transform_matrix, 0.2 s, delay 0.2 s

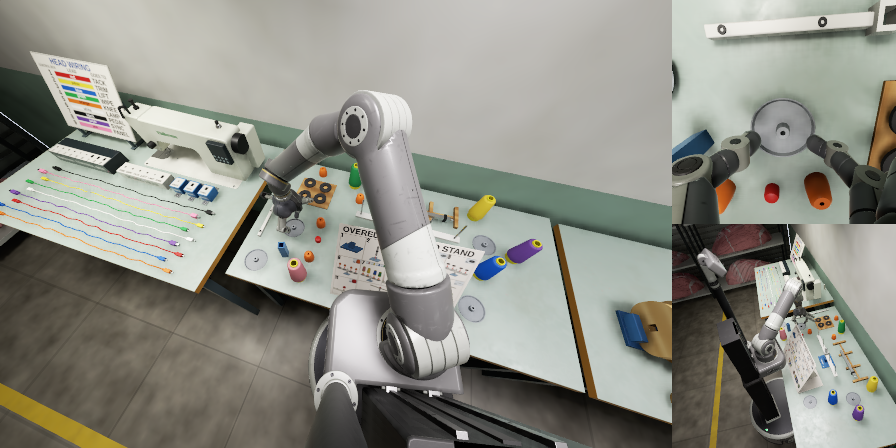R 476 386 774, 0 0 -100, 95 -30 0, 52, tips 0 -39 175, 30 125 157, 0 37 178, -30 125 157. Base. Camera 7 163 1568, 51 4 -86, 9 -100 0
matrix: 0.300 0.954 -0.001 0.476 0.954 -0.300 -0.005 0.386 -0.005 0.001 -1.000 0.774; gripper: 0.052; thumb: 0.000 -0.039 0.175; index: 0.030 0.125 0.157; middle: 0.000 0.037 0.178; ring: -0.030 0.125 0.157
base: 0.000 0.000 0.000

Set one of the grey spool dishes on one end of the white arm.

matrix: 0.299 0.954 0.002 0.476 0.954 -0.299 -0.002 0.386 -0.001 0.002 -1.000 0.770; gripper: 0.049; thumb: 0.000 -0.035 0.175; middle: 0.000 0.033 0.178
